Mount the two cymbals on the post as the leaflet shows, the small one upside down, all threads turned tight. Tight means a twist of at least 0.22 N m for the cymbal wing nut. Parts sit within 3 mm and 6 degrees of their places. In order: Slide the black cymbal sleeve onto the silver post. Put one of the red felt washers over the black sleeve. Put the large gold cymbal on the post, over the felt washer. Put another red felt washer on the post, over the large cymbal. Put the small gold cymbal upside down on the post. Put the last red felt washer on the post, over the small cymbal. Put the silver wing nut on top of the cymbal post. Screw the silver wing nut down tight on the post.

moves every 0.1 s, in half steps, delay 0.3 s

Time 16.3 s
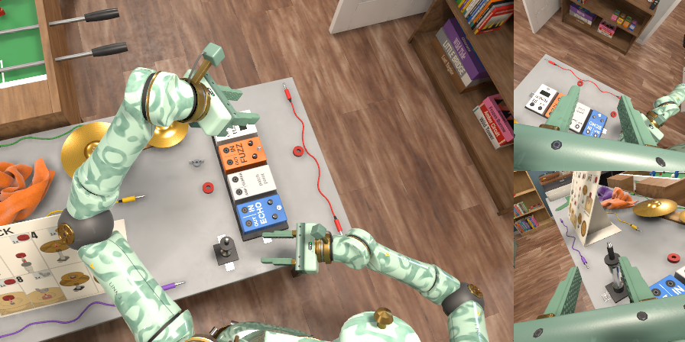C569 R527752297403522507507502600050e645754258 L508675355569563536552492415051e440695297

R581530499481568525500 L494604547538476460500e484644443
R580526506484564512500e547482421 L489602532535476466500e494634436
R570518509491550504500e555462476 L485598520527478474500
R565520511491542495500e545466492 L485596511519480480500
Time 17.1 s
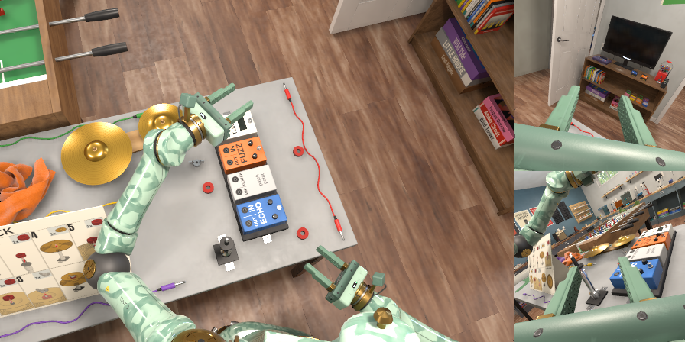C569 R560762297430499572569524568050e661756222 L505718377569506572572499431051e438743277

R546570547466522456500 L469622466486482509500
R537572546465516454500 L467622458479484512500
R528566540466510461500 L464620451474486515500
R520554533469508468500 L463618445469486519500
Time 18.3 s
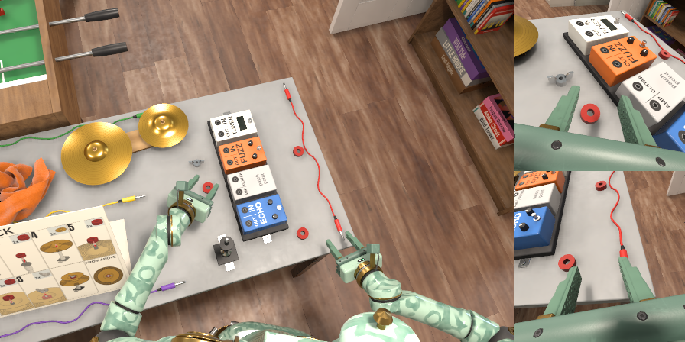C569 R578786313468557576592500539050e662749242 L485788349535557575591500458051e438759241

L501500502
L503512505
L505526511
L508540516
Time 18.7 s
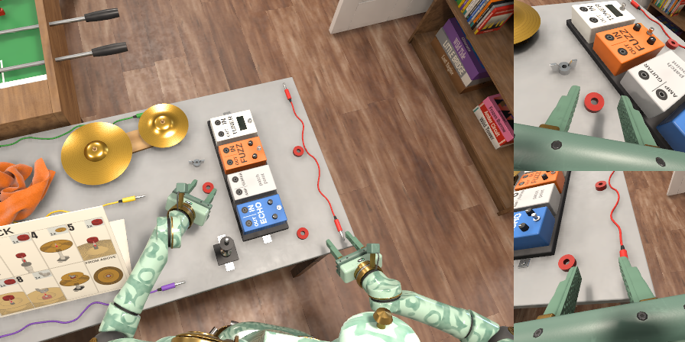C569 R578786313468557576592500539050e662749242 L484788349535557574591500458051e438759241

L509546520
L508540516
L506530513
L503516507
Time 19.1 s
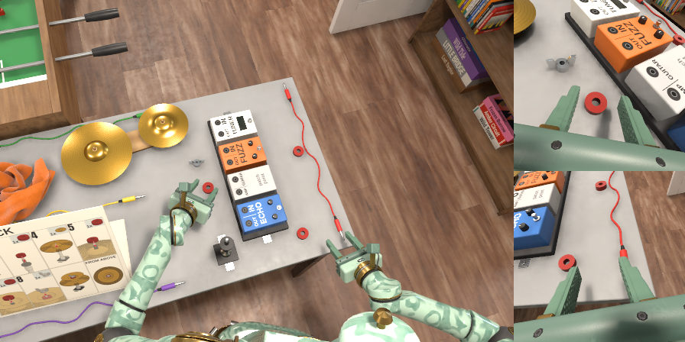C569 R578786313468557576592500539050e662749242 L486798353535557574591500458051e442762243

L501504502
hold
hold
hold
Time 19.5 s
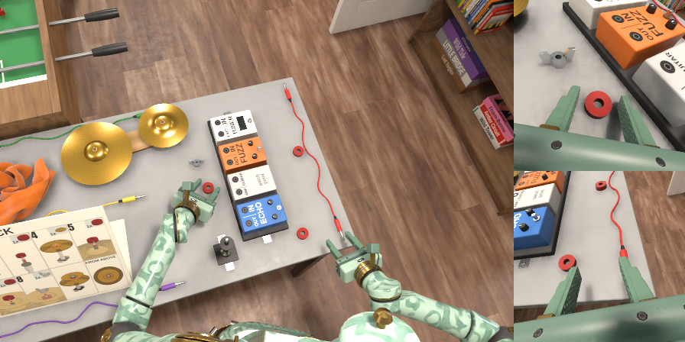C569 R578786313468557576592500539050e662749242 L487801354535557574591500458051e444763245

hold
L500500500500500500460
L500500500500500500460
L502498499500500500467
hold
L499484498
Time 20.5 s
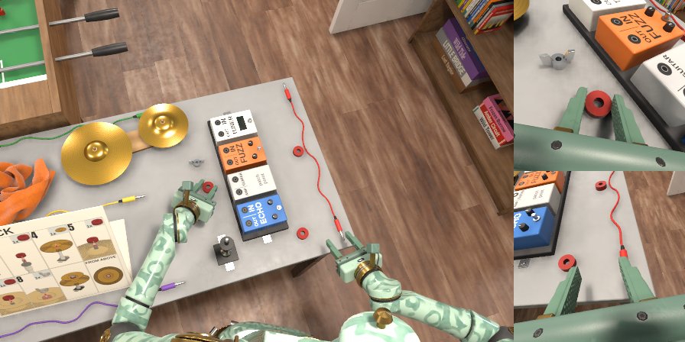C569 R578786313468557576592500539050e662749242 L487794354535557574590500457033e443762245

L513400419500544500500
L510408405500546500500
L503416395500546500500e436398453
L504426386499548498500e462428438
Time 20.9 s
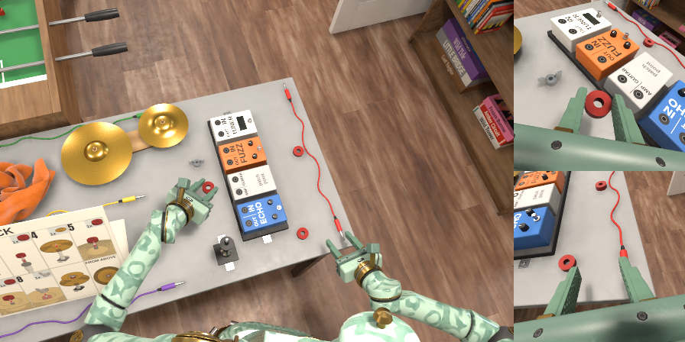C569 R578786313468557576592500539050e662749242 L488775342550557565579501438033e426746243

L511438378499552498500e484460434
L516452384500552500500
L517464401500546500500
L516478431499534498500
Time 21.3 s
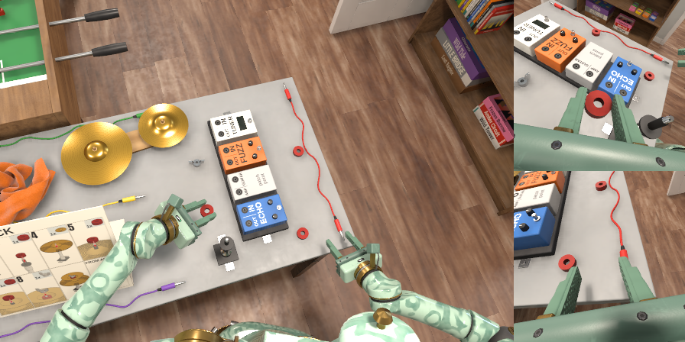C569 R578786313468557576592500539050e662749242 L490758315572558539548500412033e417730231

L509490467
hold
L500500500500502500500
hold
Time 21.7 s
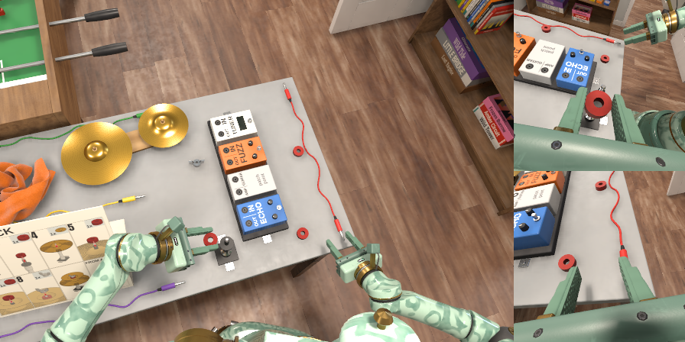C569 R578786313468557576592500539050e662749242 L493754303578557524530500405033e417728225

hold
L512500503
L528502507
L541508512
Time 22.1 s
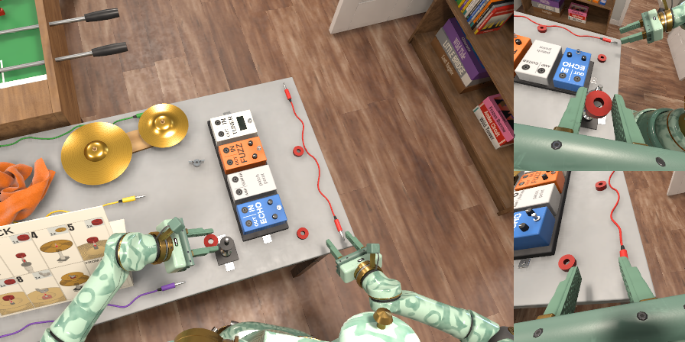C569 R578786313468557576592500539050e662749242 L493754303578557524529500404033e417728225

L545514512
L531520505
L512524501
L502516499
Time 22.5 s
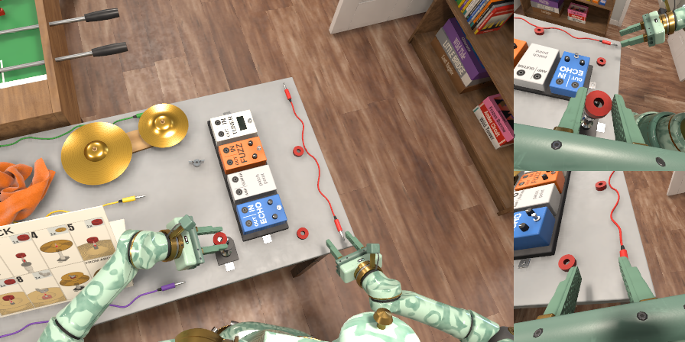C569 R578786313468557576592500539050e662749242 L502756305578558524529500404033e415726233

hold
hold
hold
L500502500
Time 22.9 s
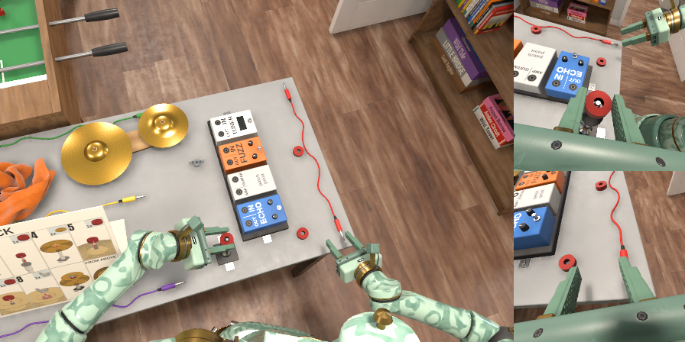C569 R578786313468557576592500539050e662749242 L502759305578558524529500404033e416727234

L500504500
L500508500
L501510497
L499510498
L500510500
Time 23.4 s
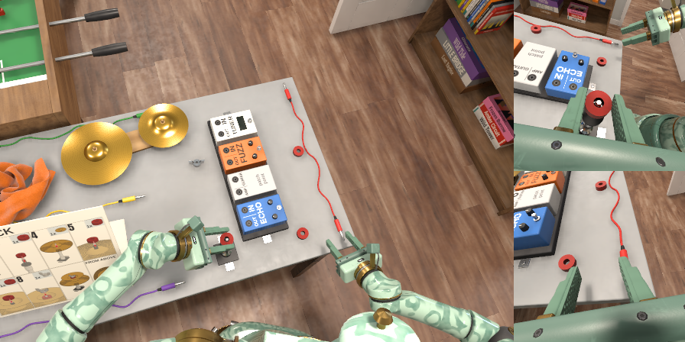C569 R578786313468557576592500539050e662749242 L502760305578558524529500404033e416727234

L500510500
L500510500
L500512500
L502512499
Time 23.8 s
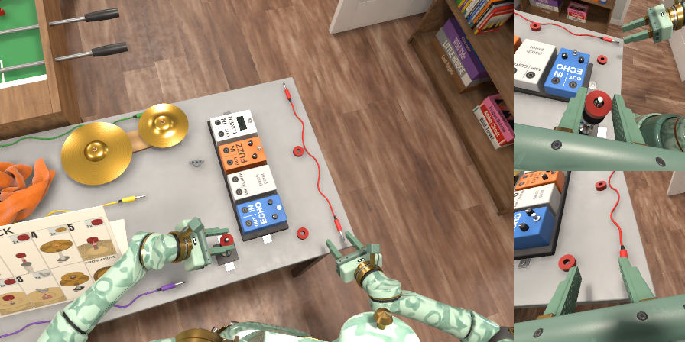C569 R578786313468557576592500539050e662749242 L502763305578557524529500404033e416728234

L499510498
L499510498
L500510500
L500510500
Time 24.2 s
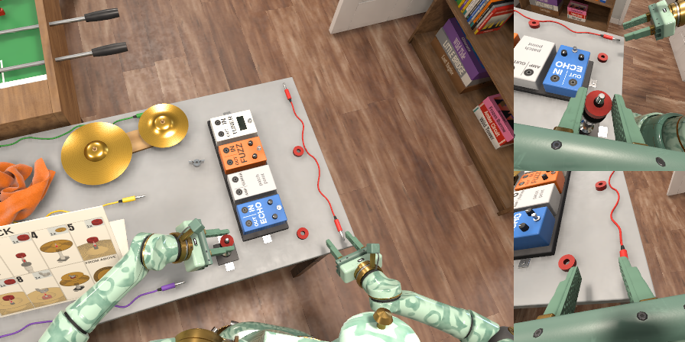C569 R578786313468557576592500539050e662749242 L503765305578557524529500404033e416728234

L500510500
L500510500
hold
hold
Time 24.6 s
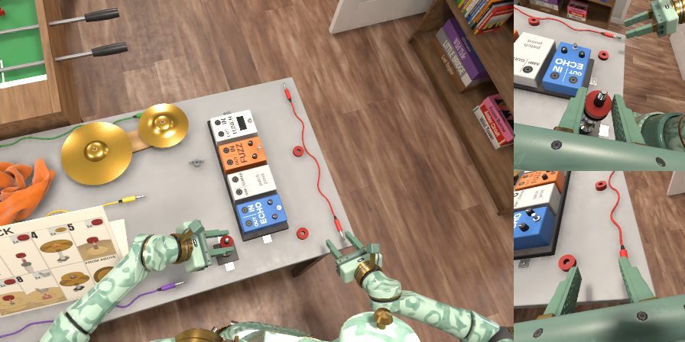C569 R578786313468557576592500539050e662749242 L502768305578558524529500404033e416729234

hold
L501500497500498500523
hold
hold
hold
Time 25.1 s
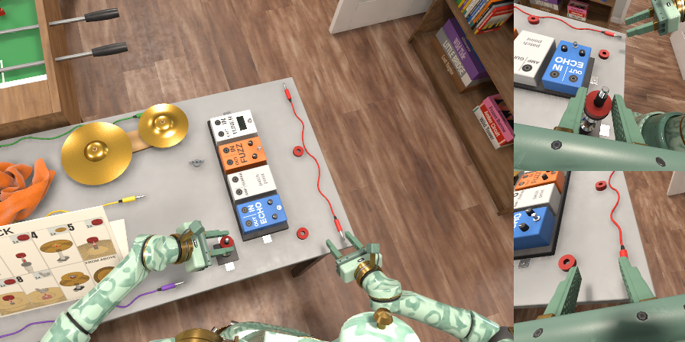C569 R578786313468557576592500539050e662749242 L503769305578558524530500405044e417729234

L488484497
L464460490
L447438496502498499500
L437424516505492496500
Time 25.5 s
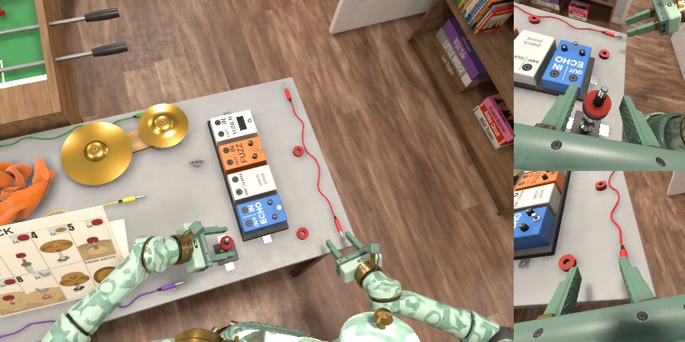C569 R578786313468557576592500539050e662749242 L502768305578558525530500405056e416729232

L435418546505484491500
L437418574507476488500
L442418592511472486500
L443420600510470484500
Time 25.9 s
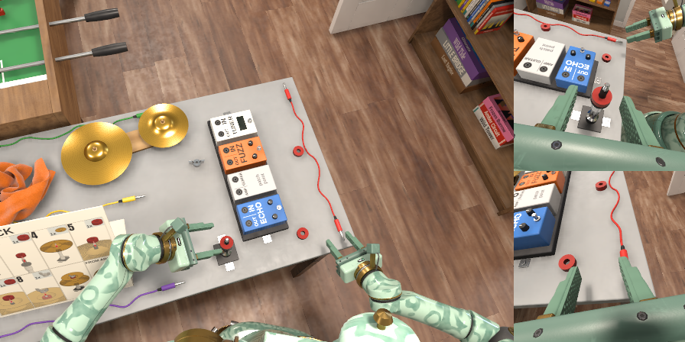C569 R578786313468557576592500539050e662749242 L489752309578554531536501407056e417728225

L444420602510468484500
L444422602512466483500
L443424604511466481500
L441424605510466480500e492474548
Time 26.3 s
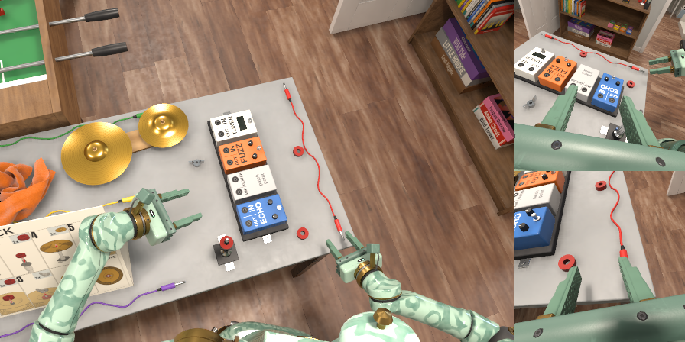C569 R578786313468557576592500539050e662749242 L478736327575544548553502415056e416727233

L442428607510464475500e492466548
L440430608511462473500
L439434606511460466500
L441440605511460462500
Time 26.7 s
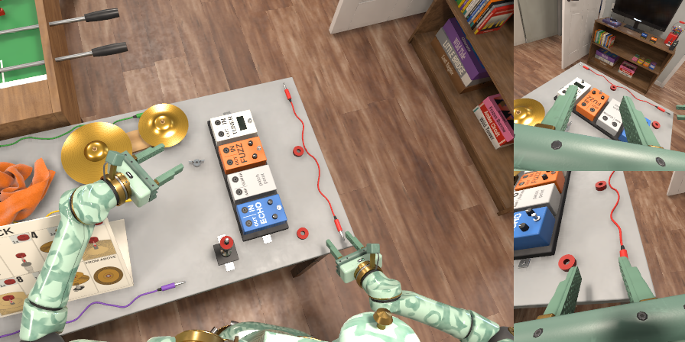C569 R578786313468557576592500539050e662749242 L466720349566530569572499431056e414722244

L445452594510462460500
L451464579508464461500
L458476562506470466500
L469484546506476471500
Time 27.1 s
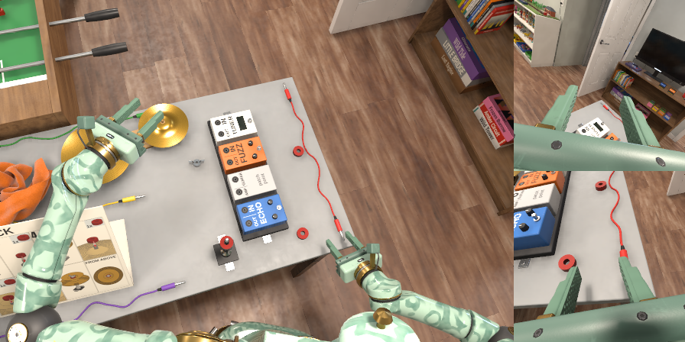C569 R578786313468557576592500539050e662749242 L452705374547507588587479456056e414713255

L479490536505482473500
L480490534504482476500
L471490538503478470500
L461488545504472463500
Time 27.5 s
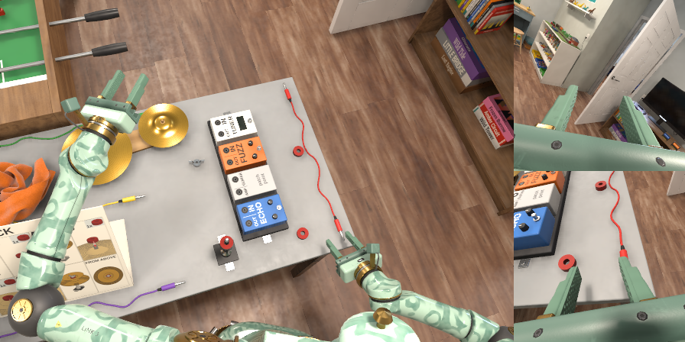C569 R578786313468557576592500539050e662750242 L445701385530494595587460470056e416711262

L455484559506464451500
L446476572505456440500
L442464578502450435500
L441452576497444433500
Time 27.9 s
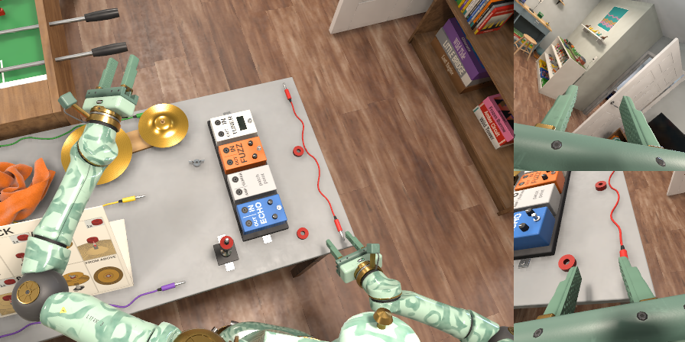C569 R578786313468557576592500539050e662749242 L436698396506484599576437485056e419709271

L449458557493444439500
L463476535490448447500
L478524499492454455500
L493578466496458464500
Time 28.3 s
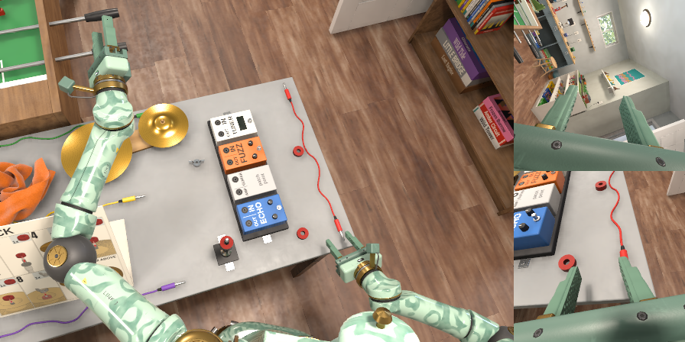C569 R578786313468557576592500539050e662749242 L424689411462492592539408508056e433708291

L501610446501462473500
L507620439501468479500
L512622437502474486500
L514622436503476488500e497560475
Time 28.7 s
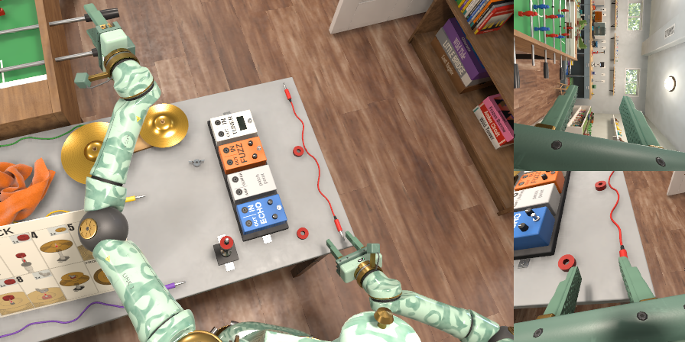C569 R578786313468557576592500539050e662749242 L421698408438508578511402519056e441714296

L511622435503478488500e500556476
L514620436502478490500e507560472
L516620435503480492500e512562474
R500500500 L516620435503480492500
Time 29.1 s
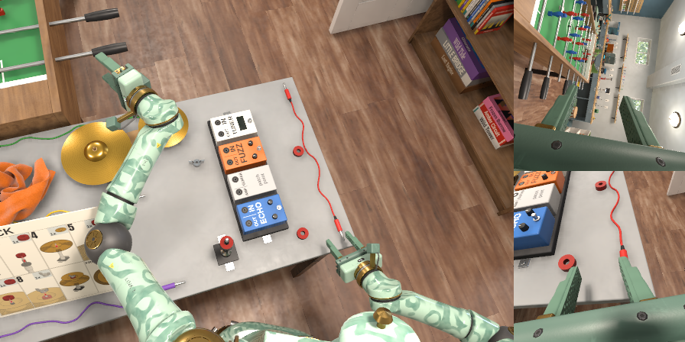C569 R578786313468557575592500539050e662749242 L424724395426514565497402517056e440727291

L516620435501482493500
L518620434501482493500
L518620434504482494500
L516618435504482494500e529554473
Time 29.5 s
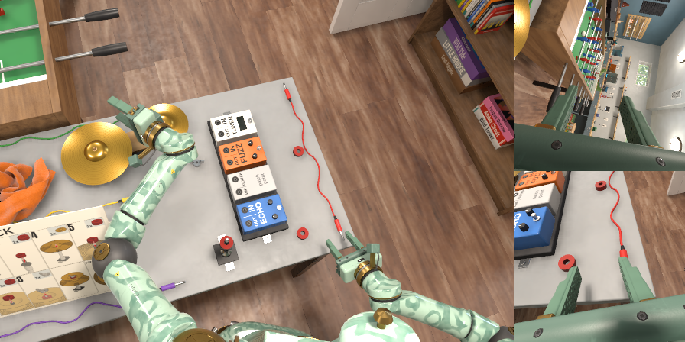C569 R578786313468557575592500539050e662749242 L427750382418517555489402514056e443740285

L515604442502486495500e528544476
L515586451501488497500e528536480
L509554467
L503522488
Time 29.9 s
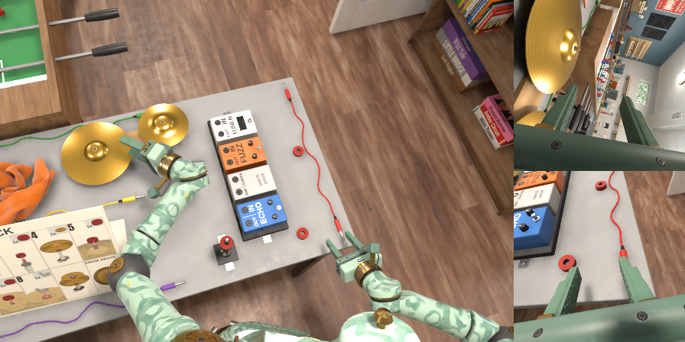C569 R578786313468557575592500539050e662749242 L431778367412520544482402509056e449751279

L501504497499498498500
L500498500
L500498500
L492506502
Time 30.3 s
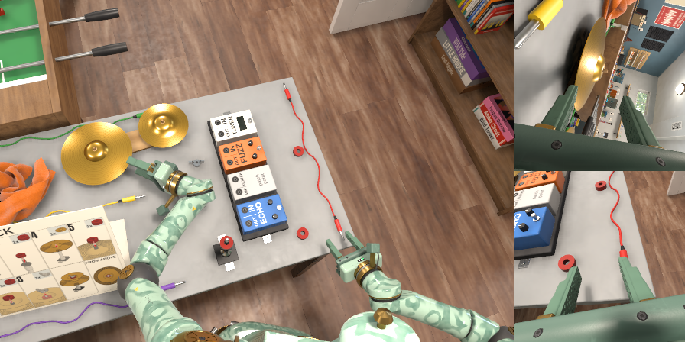C569 R578786313468557576592500539050e662749242 L432785362411520541482402509056e452754277

L481518507
L467524514
L455524517
L457514516
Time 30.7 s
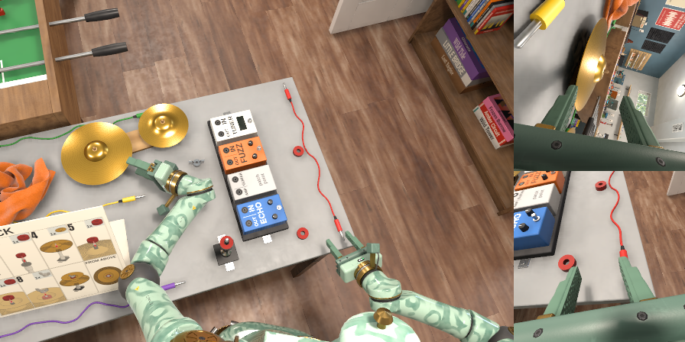C569 R578786313468557576592500539050e662749242 L430787363411521540481402509056e452754278

L467506514
L480502509
hold
hold
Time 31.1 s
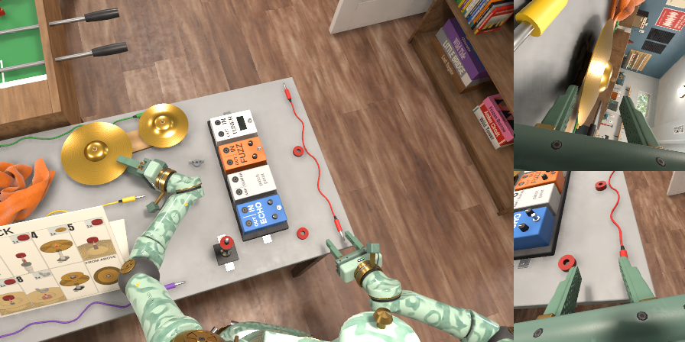C569 R578786313468557576592500539050e662749242 L421790367411521540481402509056e452752281

hold
hold
L500498500500500500460
L500498500500500500460
L499498498502500499465
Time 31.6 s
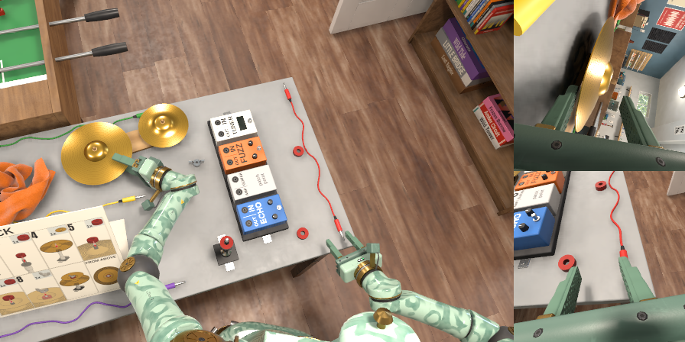C569 R578786313468557576592500539050e662749242 L421791367411521540481402509056e452751281

hold
hold
hold
L500496500498500501500
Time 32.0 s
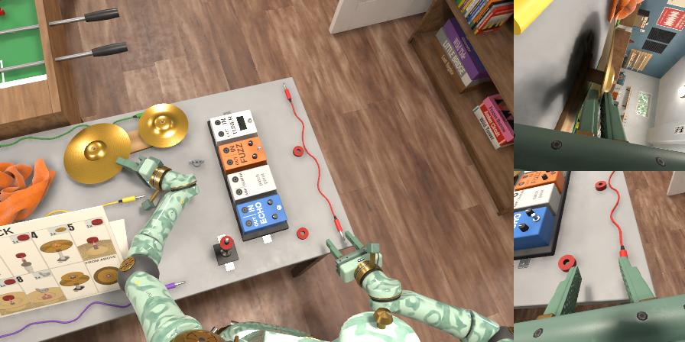C569 R579786313468557576592500539050e662749242 L421790367411520541482402508005e451751281

L500464500502500508500
L499436498506500513500
L502430495506502508500
L512428488505508506500e459484479
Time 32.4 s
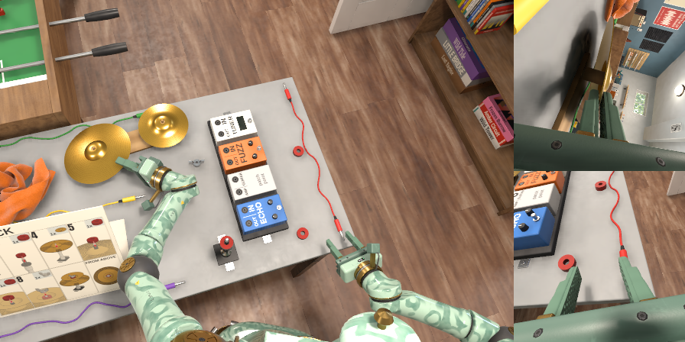C569 R578786313468557576592500539050e662749242 L421786367410515541486401506002e451751280

L536432463508520507500e441484455
L558438440511530508500e432484435
L571450425512538507500
L578458417514542507500
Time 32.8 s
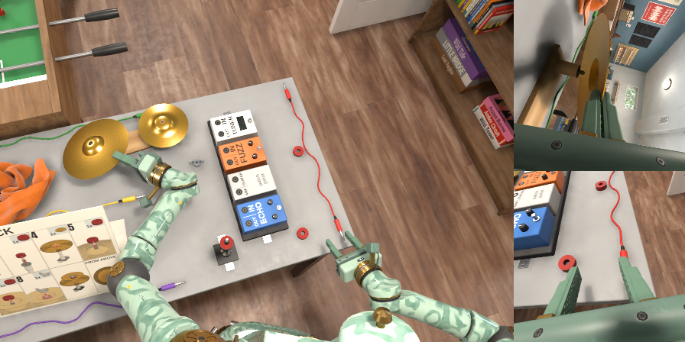C569 R578786313468557575592500539050e662749242 L423773365412510546491400504001e442749274

L579464410518542505500
L575466405520540504500
L573468401521540503500e462462452
L572470400521538501500e468462460
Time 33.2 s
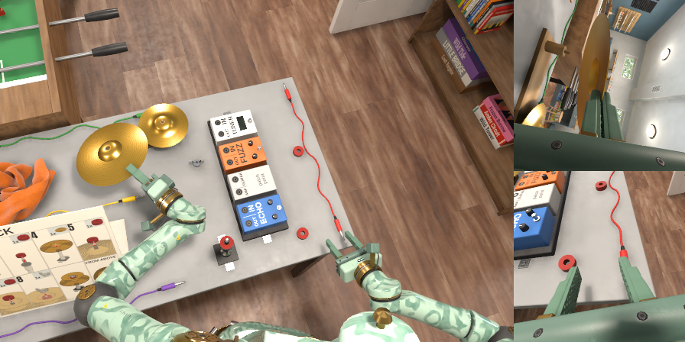C569 R578786313468557575592500539050e662749242 L439764349429502570495400497001e428743259

L569472399521538501500e477470465
L571476398521538501500e483480468
L576480398518536505500e492492473
L579482401512534507500
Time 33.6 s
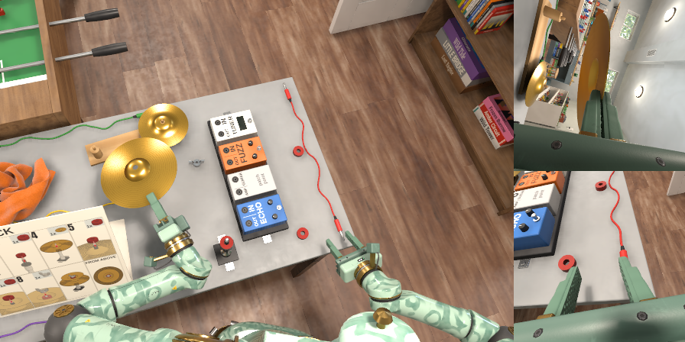C569 R578786313468557576592500539050e662749242 L457757324457489589492402484001e420735249

L585488403509534509500
L590494405507534510500
L593496407504532514500
L591498415502530514500
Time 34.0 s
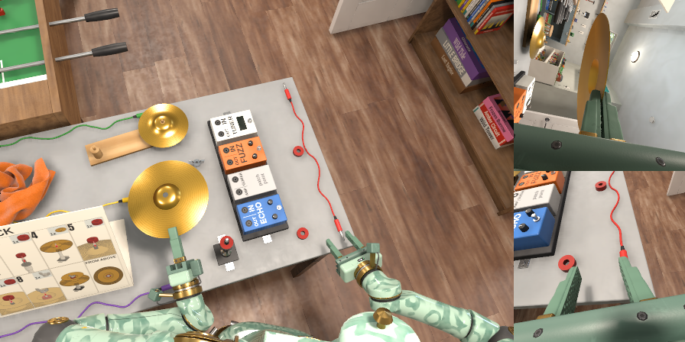C569 R578786313468557576592500539050e662749242 L472754305480480596491403478001e419734244

L578500430502524513500e519534493
L558502449501518511500
L532500474
hold
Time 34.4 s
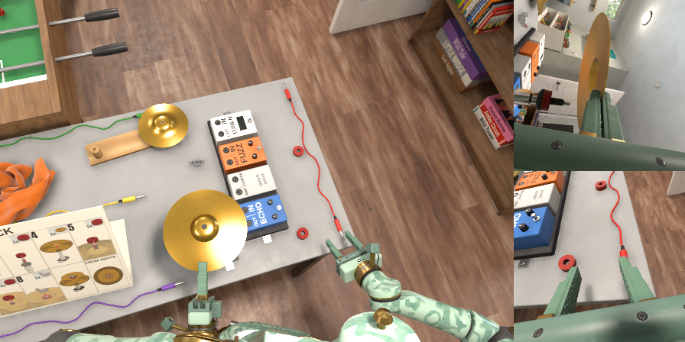C569 R578786313468557576592500539050e662749242 L492754286505478598495402479001e423741240

L501500497503502501500
hold
L502498499504500500500
hold
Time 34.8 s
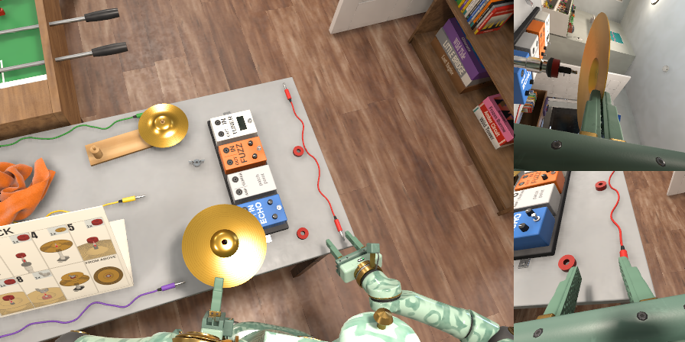C569 R578786313468557576592500539050e662749242 L497754281511479597497402479001e424743240

hold
L502506510
L504514518504500498500
L506526517
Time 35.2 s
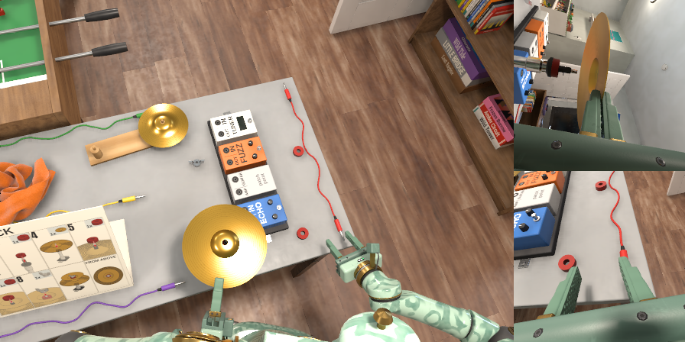C569 R578786313468557576592500539050e662749242 L497754281511478597497402478001e424743240

L506534513
L503532507
L501526502
L500514500
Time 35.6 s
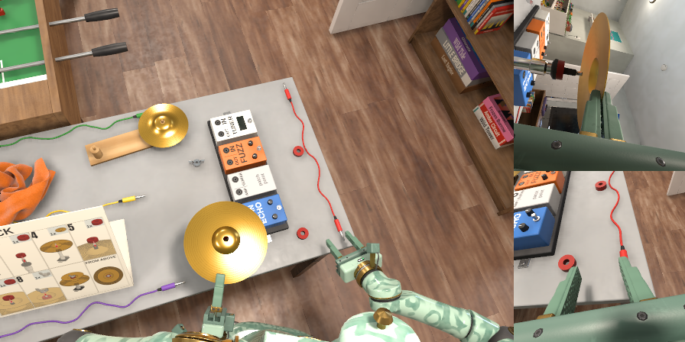C569 R578786313468557575592500539050e662749242 L498760285511477597497403477001e426746241

hold
hold
hold
hold
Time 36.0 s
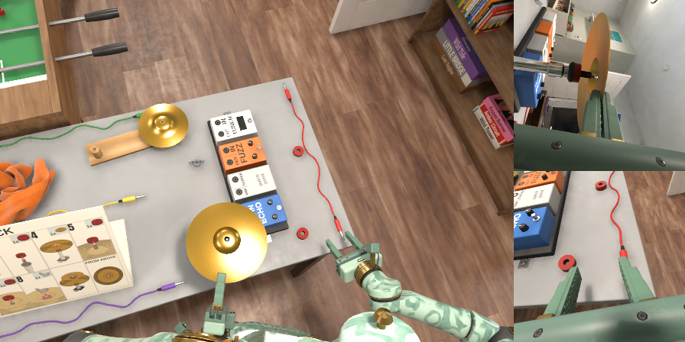C569 R578786313468557576592500539050e662749242 L499764285511477597497403478001e427747240

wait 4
L499500498
L499504498
L502508499
L502508499
L500508500
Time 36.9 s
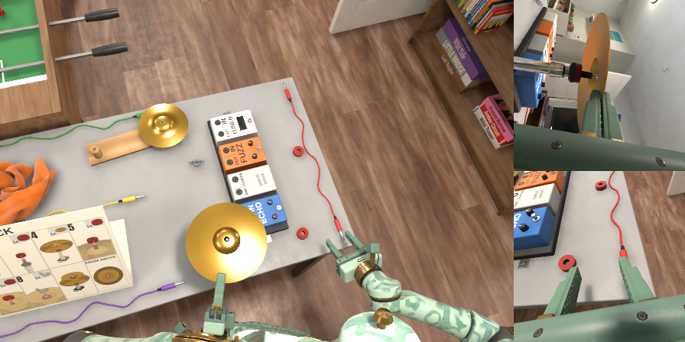C569 R578786313468557576592500539050e662749242 L498765285511477597497403478001e427747240

L500508500
L500510500
L500510500
L500508500
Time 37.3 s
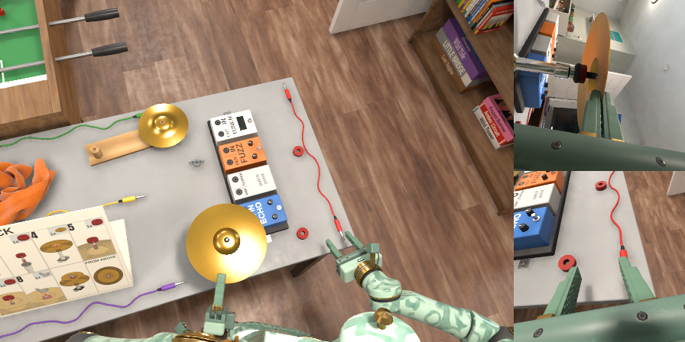C569 R578786313468557576592500539050e662749242 L498767285511477597497403478001e428748240

L501508497
L501510497
L500510500
L500508500
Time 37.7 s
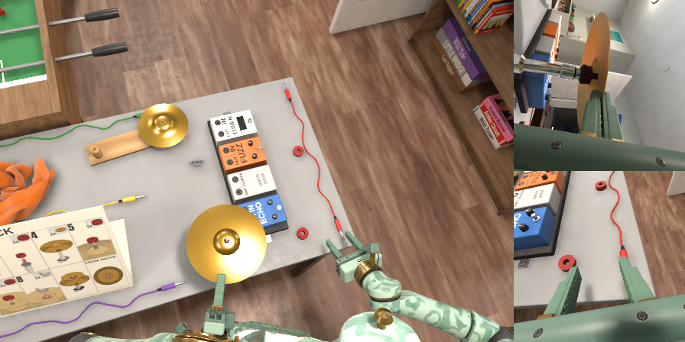C569 R578786313468557576592500539050e662749242 L499770285511477597497403478001e429749239

L500508500
L500508500
L500506500
hold
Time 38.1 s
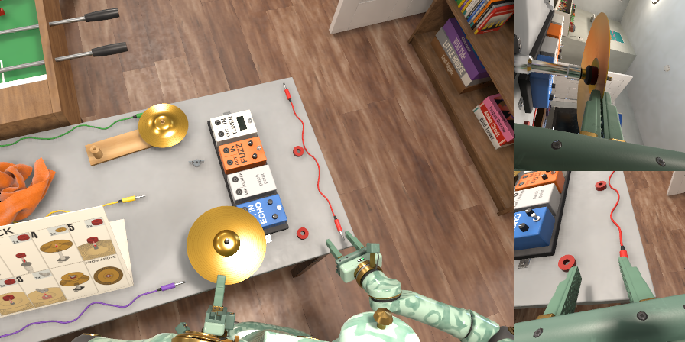C569 R578786313468557576592500539050e662749242 L498772285511477597497403478001e429750239

hold
hold
L500498500502500499529
hold
hold
